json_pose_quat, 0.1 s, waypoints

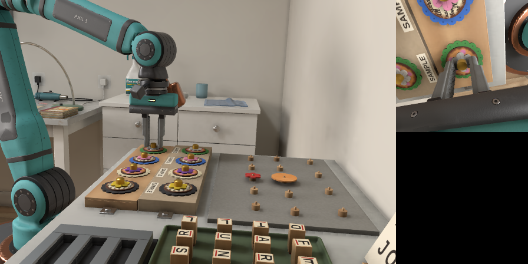R 421 -8 40, 0 0 -100, -97 -25 0, 23. Camera 847 -838 264, -34 92 -21, 93 36 3
{"arm": {"position": [0.421, -0.008, 0.040], "rotation": [0.000, 0.791, -0.612, -0.002], "gripper": 0.023}}

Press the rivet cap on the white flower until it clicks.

{"arm": {"position": [0.421, -0.008, 0.055], "rotation": [0.000, 0.791, -0.612, -0.001]}}
